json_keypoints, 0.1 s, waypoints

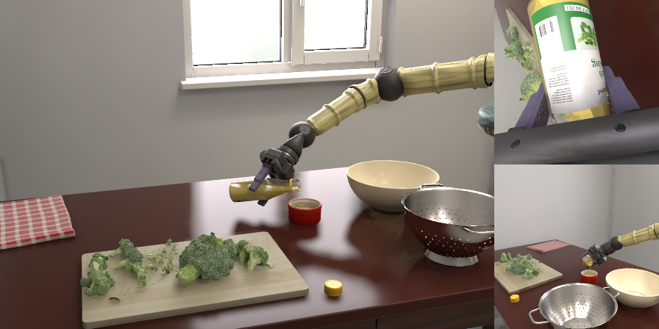R 781 -141 61, 70 40 -59, -47 -37 -81, 57. Camera 1197 1292 617, -25 -92 -30, -96 26 -1
{"arm": {"points": [697.0, -188.9, 131.9, 799.3, -126.7, 92.3, 763.1, -154.9, 30.1]}}

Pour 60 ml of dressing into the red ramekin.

{"arm": {"points": [700.9, -192.4, 139.7, 797.2, -129.5, 91.6, 761.4, -151.1, 38.8]}}
